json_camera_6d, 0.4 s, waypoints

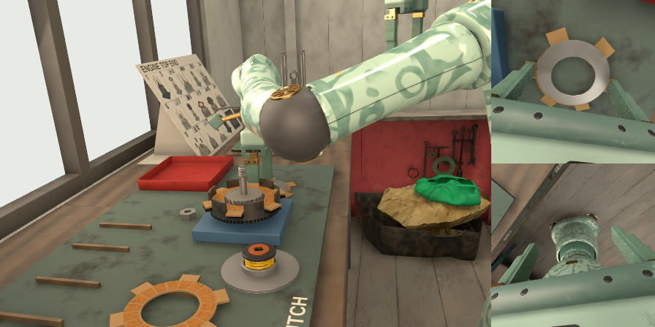R 369 -272 965, 8 95 30, 72 -26 65, 110. L 33 40 845, 6 95 30, 24 -30 92, 110. Base. Camera 1081, -7 -95 -30
{"right": {"position": [0.369, -0.272, 0.965], "rotation": [-0.692, -0.165, 0.702, 0.717, -0.260, 0.646], "gripper": 0.110}, "left": {"position": [0.033, 0.040, 0.845], "rotation": [-0.968, -0.014, 0.252, 0.245, -0.304, 0.921], "gripper": 0.110}, "base": [0.000, 0.000, 0.000]}

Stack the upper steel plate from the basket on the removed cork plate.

{"right": {"position": [0.368, -0.272, 0.965], "rotation": [-0.693, -0.166, 0.702, 0.717, -0.260, 0.646], "gripper": 0.110}, "left": {"position": [0.032, 0.035, 0.843], "rotation": [-0.967, -0.015, 0.253, 0.246, -0.300, 0.922], "gripper": 0.110}, "base": [0.000, 0.000, 0.000]}
